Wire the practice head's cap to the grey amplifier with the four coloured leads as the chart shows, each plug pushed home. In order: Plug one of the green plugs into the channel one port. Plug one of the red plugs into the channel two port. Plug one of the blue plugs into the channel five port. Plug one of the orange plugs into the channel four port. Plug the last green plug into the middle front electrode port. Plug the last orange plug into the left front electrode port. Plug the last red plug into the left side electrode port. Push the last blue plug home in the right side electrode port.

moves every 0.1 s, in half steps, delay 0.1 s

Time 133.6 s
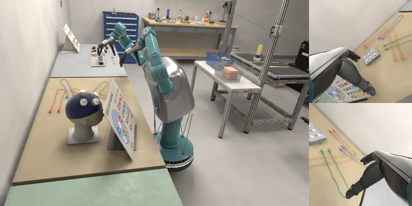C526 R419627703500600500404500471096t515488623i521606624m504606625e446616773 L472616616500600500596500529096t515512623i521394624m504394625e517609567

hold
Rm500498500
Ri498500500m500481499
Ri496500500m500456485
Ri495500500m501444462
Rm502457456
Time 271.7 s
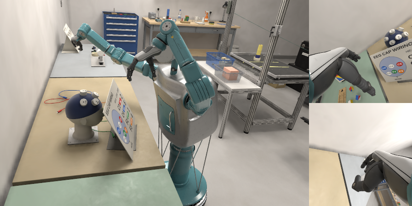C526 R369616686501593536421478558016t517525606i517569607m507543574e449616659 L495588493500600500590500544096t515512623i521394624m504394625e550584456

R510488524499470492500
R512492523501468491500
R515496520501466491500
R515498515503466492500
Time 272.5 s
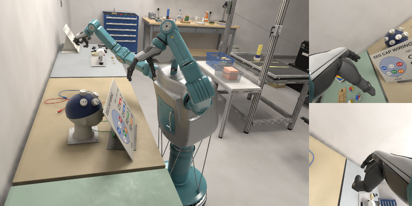C526 R375614692494593537402488514016t517525606i517569607m507543574e456618671 L495588493500600500590500544096t515512623i521394624m504394625e550584457

R519508494506466493500
R520510491508466492500
R521512489508466492500
R521514487508466492500
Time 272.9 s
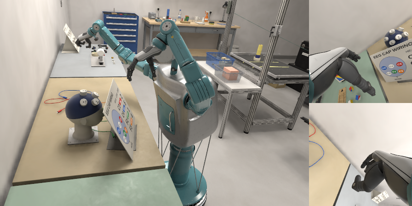C526 R379615691489591540401493488016t517525606i517569607m507543574e461621676 L495588493500600500590500544096t515512623i521394624m504394625e550584457

R522516484506466493500
R523518482506466493500
R524518479508466492500
R524518475508466492500
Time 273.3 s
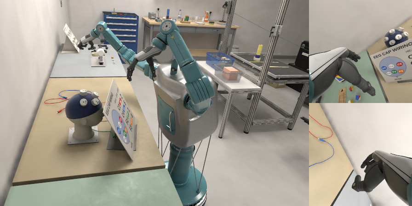C526 R384619687483589542407499463016t517525606i517569607m507543574e466623682 L495588493500600500590500544096t515512623i521394624m504394625e550584457

R525520472508466492500
R526522469508464492500
R526524469508464492500
R525524468508466492500
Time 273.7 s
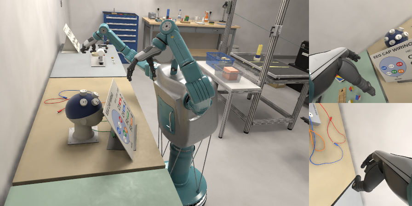C526 R389623681476587543420507440016t517525606i517569607m507543574e471624686 L495588493500600500590500544096t515512623i521394624m504394625e550584457

R526526463507466491500
R527528461507466491500
R529528460506466493500
R528528458506464493500
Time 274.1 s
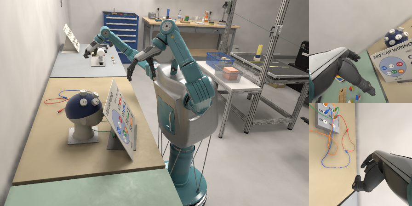C526 R393628674471586541436515424016t517525606i517569607m507543574e475624688 L495588493500600500590500544096t515512623i521394624m504394625e550584457

R530530457507464491500
R529532455507466491500
R529532451505466491500
R529532451504464490500
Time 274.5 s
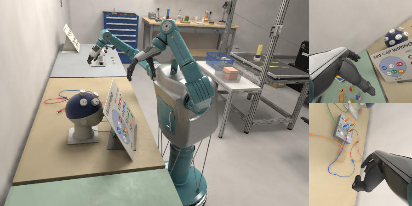C526 R399635664466586538459522412016t517525606i517569607m507543574e479623690 L495588493500600500590500544096t515512623i521394624m504394625e550584457

R530532448504464490500
R529534446504466490500
R531536446504466490500
R531538444503464488500
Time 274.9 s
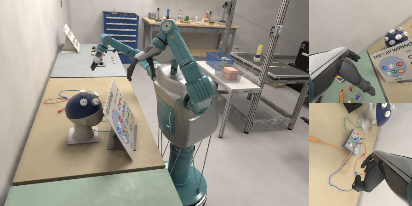C526 R406642653463587532485528405016t517525606i517569607m507543574e479623691 L495588493500600500590500544096t515512623i521394624m504394625e550584457

R530538442503466488500
R531538439502466488500
R533538438501466487500
R533540438501466487500
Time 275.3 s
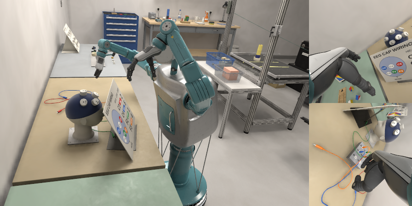C526 R413651638463590523516531406016t517525606i517569607m507543574e475625688 L495588493500600500590500544096t515512623i521394624m504394625e550584457

R531540435501466487500
R532542432501466487500e464512476
R532542432500468485500
R533540430500468485500
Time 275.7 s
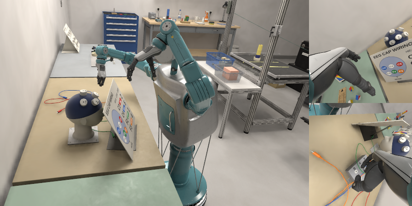C526 R419659625467593516539529413016t517525606i517569607m507543574e469628685 L495588493500600500590500544096t515512623i521394624m504394625e550584457

R534544427499468483500
R534544425499468483500
R535546424499468483500
R536544422497470482500
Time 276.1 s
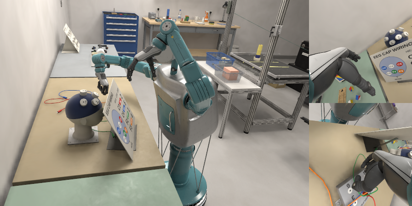C526 R427668609475596509562523425016t517525606i517569607m507543574e460633676 L495588493500600500590500544096t515512623i521394624m504394625e550584457

R538546421497470482500
R539546418499470481500
R540546416498472479500
R542544415496474480500e469534422
